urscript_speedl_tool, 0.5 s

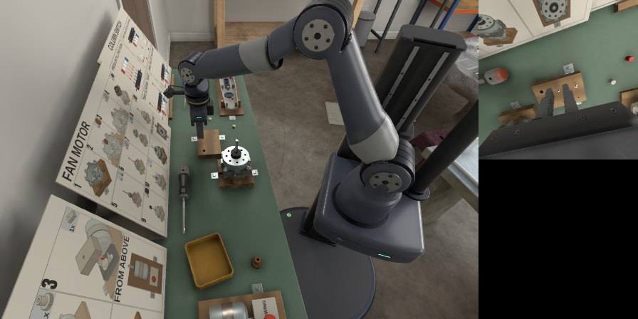R -98 589 640, 0 100 0, -14 0 99, 20. Base. Camera 652, 4 75 67, 100 -5 0

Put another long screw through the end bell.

speedl(in_tool([-0.001, -0.001, 0.009, 0.01, -0.01, 0.01]), a=5)
rq_move(209)
set_base([0.000, 0.000, 0.000])
